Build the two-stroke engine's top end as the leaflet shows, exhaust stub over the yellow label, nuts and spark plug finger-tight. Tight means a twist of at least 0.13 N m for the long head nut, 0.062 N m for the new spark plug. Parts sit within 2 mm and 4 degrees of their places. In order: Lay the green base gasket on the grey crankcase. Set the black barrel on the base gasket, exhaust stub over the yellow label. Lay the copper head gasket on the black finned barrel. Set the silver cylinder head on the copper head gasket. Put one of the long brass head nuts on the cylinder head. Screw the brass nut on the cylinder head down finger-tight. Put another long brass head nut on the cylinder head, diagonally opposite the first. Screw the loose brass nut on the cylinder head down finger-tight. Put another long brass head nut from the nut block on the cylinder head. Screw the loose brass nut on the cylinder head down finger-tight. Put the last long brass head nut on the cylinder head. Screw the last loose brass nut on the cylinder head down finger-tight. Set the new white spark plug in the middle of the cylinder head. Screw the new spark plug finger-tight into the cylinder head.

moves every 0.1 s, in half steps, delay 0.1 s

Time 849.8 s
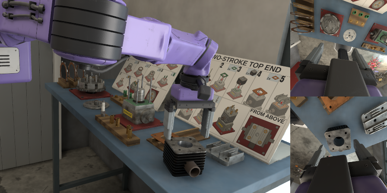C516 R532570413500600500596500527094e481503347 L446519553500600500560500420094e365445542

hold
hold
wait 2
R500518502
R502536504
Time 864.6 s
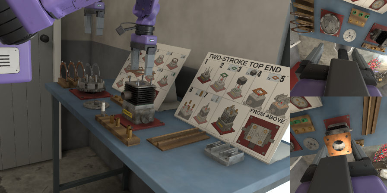C516 R500546491500600500556500417077e495471410 L446519553500600500560500420094e365445542

hold
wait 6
R502500500
hold
hold
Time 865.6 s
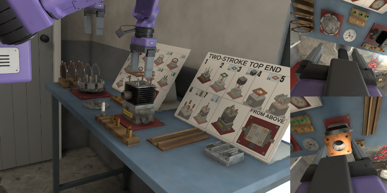C516 R500547491500600500556500417077e496471410 L446519553500600500560500420094e365446542

hold
R500500500
R500504500
R500508500e506512499
R498512500e506512501
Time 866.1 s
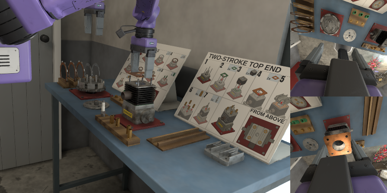C516 R501547491500600500556500417077e496472410 L446519553500600500560500420094e365446542

R498514500
R498514500
R500514500
R500514500
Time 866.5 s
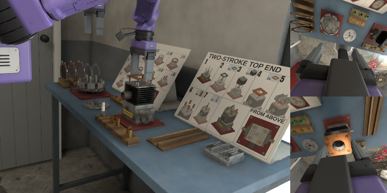C516 R500550491500600500556500417077e497473410 L446519553500600500560500420094e365445542

R500514500
R500514500
R500514500
R500514500
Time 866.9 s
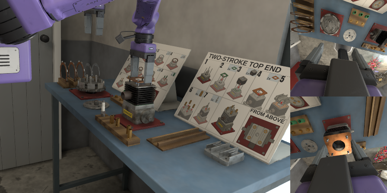C516 R500552491500600500556500417077e497474410 L446519553500600500560500420094e365445542

R500500500
hold
hold
hold
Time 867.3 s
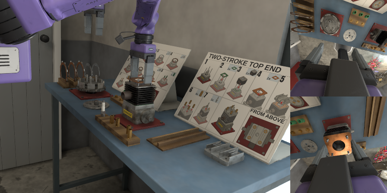C516 R500552491500600500556500417077e497474411 L446519553500600500560500420094e365445542

hold
hold
hold
R500504500
R500508500
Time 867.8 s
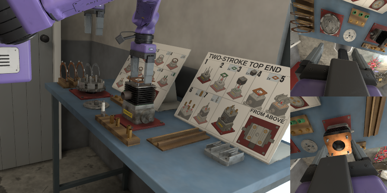C516 R500552491500600500556500417077e497474410 L446519553500600500560500420094e365445542

R500514500
R500514500
R500516500
R500514498
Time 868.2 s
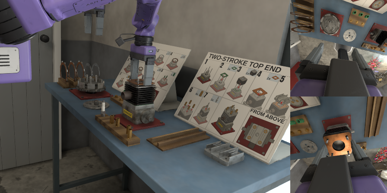C516 R500554491500600500556500417077e497475411 L446519553500600500560500420094e365445542

hold
hold
hold
R502500500
hold
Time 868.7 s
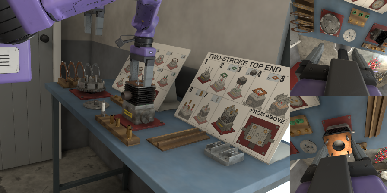C516 R500555491500600500556500417077e497475411 L446519553500600500560500420094e365445542

hold
hold
hold
R500500500
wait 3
R500500500500500500510
hold
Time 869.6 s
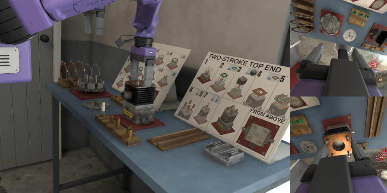C516 R500555491500600500556500417077e497475411 L446519553500600500560500420094e365445542

hold
hold
R500492500
R500466500
R502440496500500500507
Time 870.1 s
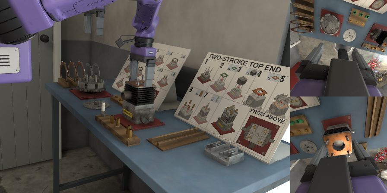C516 R500555491500600500556500417087e497475411 L446519553500600500560500420094e365445542

R509428491
R524430478e495480469
R551440457e501492452
R579452434e507504434
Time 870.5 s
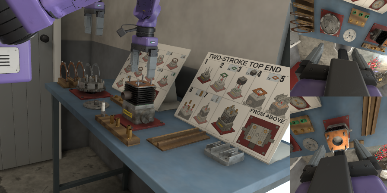C516 R502545490500600500556500417094e495470408 L446519553500600500560500420094e365445542

R603474414e508514424
R615498401e510526423
R617522393e512538427
R617538393e511546431
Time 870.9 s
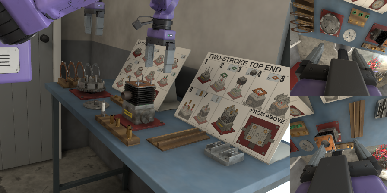C516 R517539478500600500556500417094e497472397 L446519553500600500560500420094e365445542

R615552393
R613558395500498500500
R611564397
R611568399e507548469
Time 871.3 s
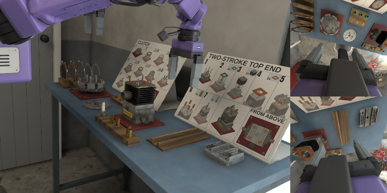C516 R536546460499600500556501417094e498480386 L446519553500600500560500420094e364445542

R609576401e508548481
R604580404498500498500e509548491
R595586413e510550501
R582590426
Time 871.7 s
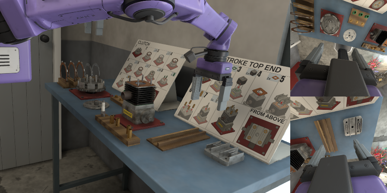C516 R554558444499600501557501418094e500487382 L446519553500600500560500420094e364445542

R560592448
R537588468
R520572486
R506552497
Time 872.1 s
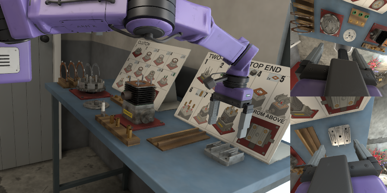C516 R565573433499600500557500418094e501495384 L446519552500600500560500420094e364445542

R502528502
hold
hold
hold
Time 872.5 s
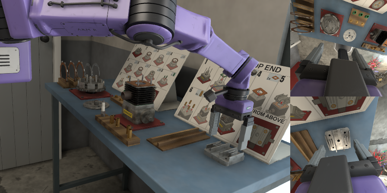C516 R566580433500600500557500418094e502498386 L446519553500600500560500420094e365445542

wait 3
R498520500
R498542498
R498560498
R500562500
